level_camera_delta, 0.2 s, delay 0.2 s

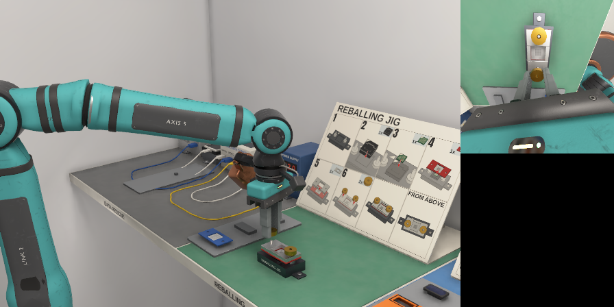R 70 557 1142, 0 100 0, -63 0 -78, 24. Camera 632, -1 31 95, 100 4 0

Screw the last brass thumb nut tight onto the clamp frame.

R500506499499496500496
